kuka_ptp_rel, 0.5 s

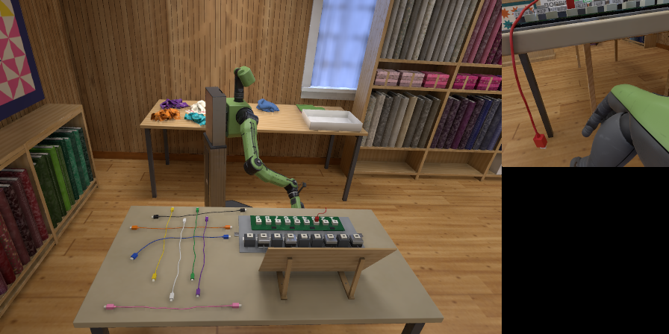R joints -27 59 89 -74 166, 292 -665 701, 47 -46 -75, -64 -77 7, 18, tips 15 24 125, 15 70 125, 6 44 74, -10 40 66. Torso joints 605. Base. Camera -530 -1908 1801, 30 83 -47, 95 -31 6

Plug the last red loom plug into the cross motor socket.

PTP_REL {A1 -9.37, A2 5.34, A3 -17.52, A4 36.55, A5 -5.75}
GRIP(17.8)
